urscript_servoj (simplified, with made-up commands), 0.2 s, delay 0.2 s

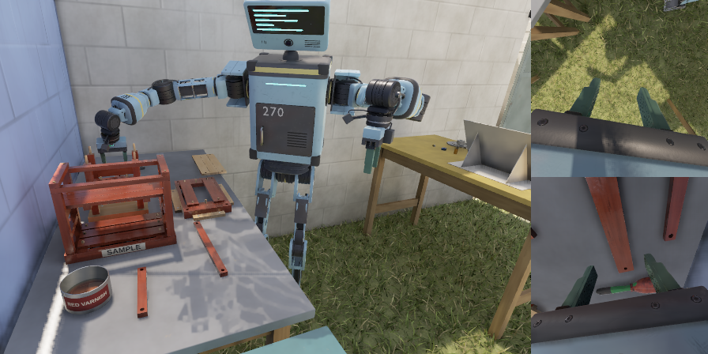R joints 76 77 -84 65 81 -84 135, 345 -693 927, -22 -16 -96, 58 -81 0, 71. L joints 96 46 -75 79 85 -103 -77, 531 343 1105, 0 1 -100, -95 31 0, 56. Torso joints 512. Base. Camera 1437 236 1402, -90 -21 -37, -24 97 4
right: servoj([1.3336, 1.3352, -1.4715, 1.1316, 1.4098, -1.4631, 2.3488])
right: rq_move(90)
left: servoj([1.6757, 0.8111, -1.3061, 1.3764, 1.4858, -1.7928, -1.3397])
left: rq_move(125)
set_torso([0.512])
set_base([0.000, 0.000, 0.0000])

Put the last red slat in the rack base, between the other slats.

right: servoj([1.3277, 1.3249, -1.4740, 1.1257, 1.4108, -1.4527, 2.3544])
left: servoj([1.6760, 0.8107, -1.3061, 1.3755, 1.4858, -1.7930, -1.3400])
set_base([0.000, 0.000, -0.0001])
